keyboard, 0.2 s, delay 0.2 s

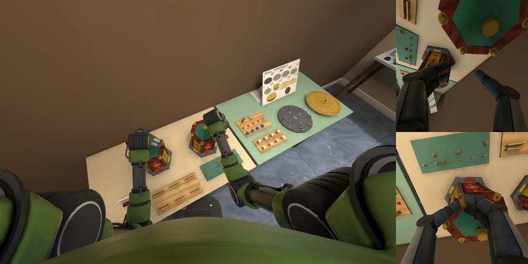R 120 782 416, -7 100 -3, -91 -8 -40, 5, tips 0 -11 145, 12 12 146, -12 10 146. L -243 724 367, 26 91 33, -80 0 60, 46, tips 0 32 146, 12 -31 146, -12 -31 147. Base. Head -3 60. Camera 1823, 0 87 50, 100 0 0

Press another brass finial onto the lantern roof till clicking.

R> x5 L> s1
